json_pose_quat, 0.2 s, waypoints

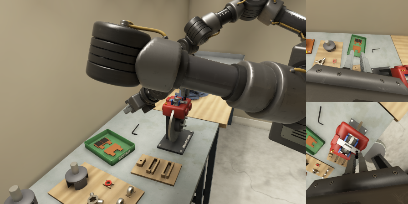R 531 64 272, 0 -1 -100, -38 -93 1, 11. L 553 354 300, 74 10 -66, 13 -99 0, 19. Base. Camera -21 751 687, 66 -59 -46, -68 -74 -3
{"right": {"position": [0.531, 0.064, 0.272], "rotation": [0.003, 0.981, -0.192, 0.000], "gripper": 0.011}, "left": {"position": [0.553, 0.354, 0.300], "rotation": [0.027, -0.909, -0.061, -0.411], "gripper": 0.019}, "base": [0.000, 0.000, 0.000]}

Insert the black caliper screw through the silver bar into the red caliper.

{"right": {"position": [0.531, 0.064, 0.267], "rotation": [0.000, 0.981, -0.192, 0.002], "gripper": 0.000}}
